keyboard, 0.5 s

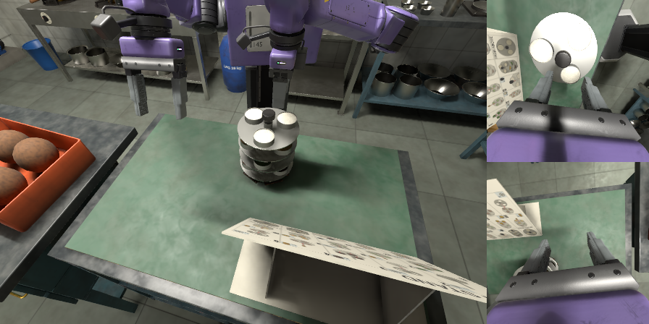R -172 269 354, -8 91 -42, -98 0 19, 72. L 77 336 483, 0 100 0, 25 0 97, 56. Camera 613, -4 78 63, 100 5 0

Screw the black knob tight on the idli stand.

L> d45 r31 w12 q10
